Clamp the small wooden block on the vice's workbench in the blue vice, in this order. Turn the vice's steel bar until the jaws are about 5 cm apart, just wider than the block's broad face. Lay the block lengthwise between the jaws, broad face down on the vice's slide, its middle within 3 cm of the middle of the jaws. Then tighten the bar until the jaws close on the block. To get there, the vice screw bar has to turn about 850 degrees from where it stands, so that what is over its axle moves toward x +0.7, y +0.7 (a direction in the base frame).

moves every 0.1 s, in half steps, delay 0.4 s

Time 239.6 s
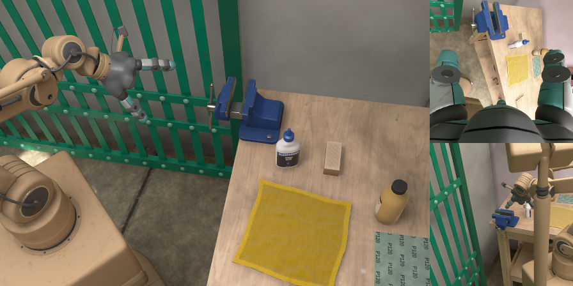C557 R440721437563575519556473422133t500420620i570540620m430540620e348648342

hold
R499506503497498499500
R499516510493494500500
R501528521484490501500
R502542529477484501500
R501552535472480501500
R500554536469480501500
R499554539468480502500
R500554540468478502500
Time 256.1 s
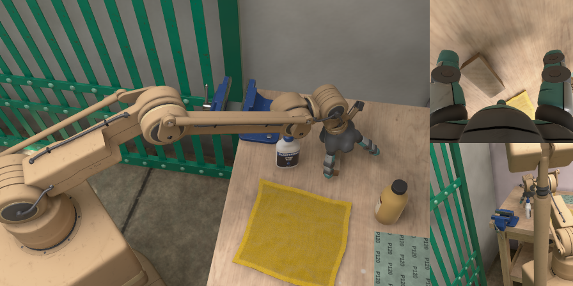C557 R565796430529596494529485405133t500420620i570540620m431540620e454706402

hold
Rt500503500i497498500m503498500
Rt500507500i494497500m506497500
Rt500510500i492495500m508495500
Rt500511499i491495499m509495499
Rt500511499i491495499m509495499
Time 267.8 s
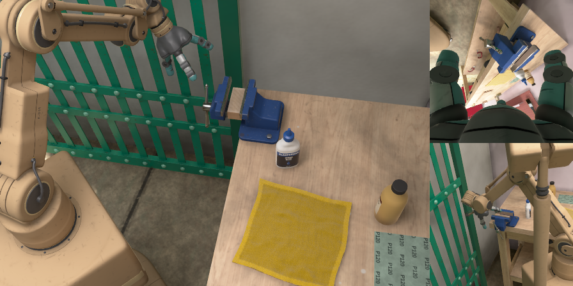C557 R457763491548583471583447485133t500420619i569540619m431540619e395660428

R489556509480468499500
R499564506480470499500
R505570504477470498500
R508572502477470498500
R508572502480470499500
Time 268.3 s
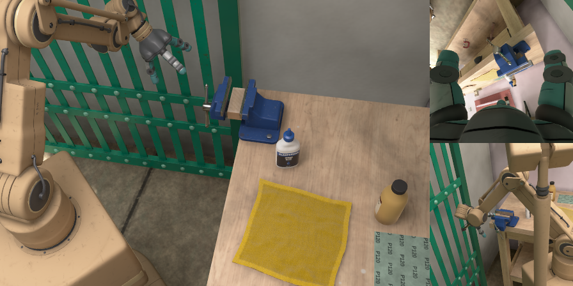C557 R446771496558576471582446520133t500420619i569540619m431540619e390665436

R508572502481470500500
R508572502480470499500
R508566502480472499500
R508558502483476499500
R506542501488482500500
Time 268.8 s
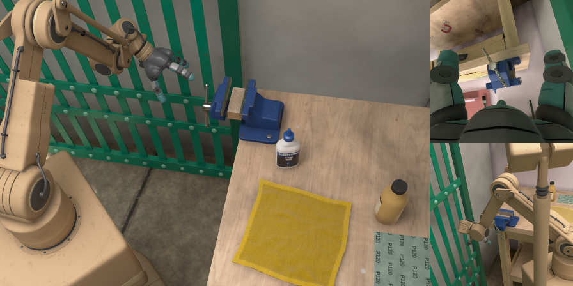C557 R447789497567569474570451552133t500420619i569540619m431540619e392679447

R503524501493488500500
R500510500
hold
hold
hold
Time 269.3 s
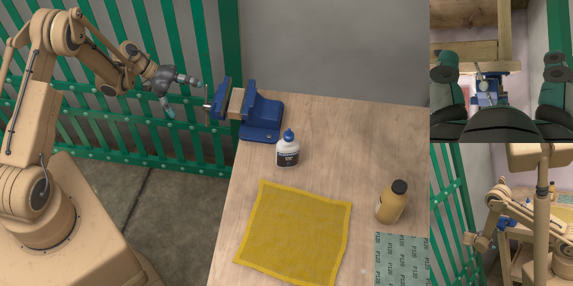C557 R449806498574565480555461574133t500420619i569540619m431540619e394692454

R515502493
R530506488
R543504486
R543498486
R525484484501502502500
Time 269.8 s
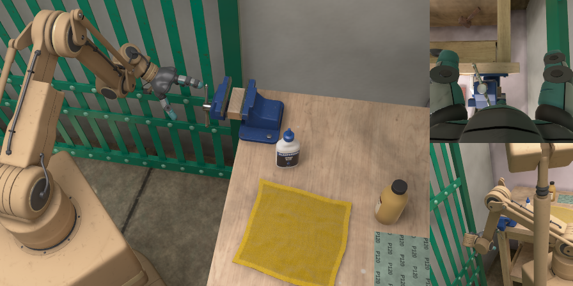C557 R449807498574564481553462576133t500420619i569540619m431540619e394694455

R504468476501504502500
R491460456502512503500
R486464438502520506500
R482486428502528506500
R479514428503532505500m497501499
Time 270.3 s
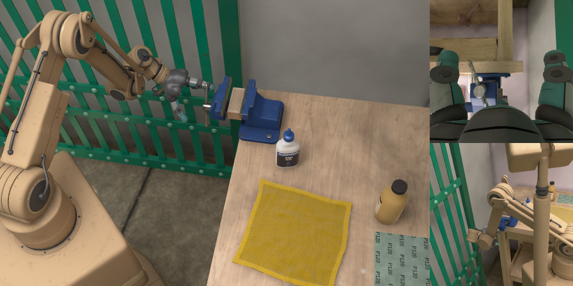C557 R458807494573565481553462576133t500420619i569540619m431540619e399693453

R481544438504532502500
R486564452503532501500
R494582473503526501500
R501592494501518502500
R506588520500508500500m506497504
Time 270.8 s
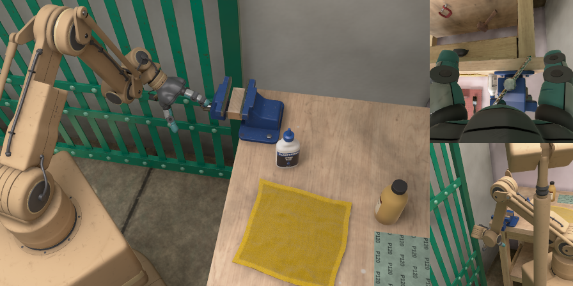C557 R454804478565569468569464563133t500420619i569540619m430541619e400685448

R512578540499498498500m508495505
R523556557498488497500m510494506
R533532569498478497500m512493508
R538502573498472497500m512493507
R535474573499468498500m510494506
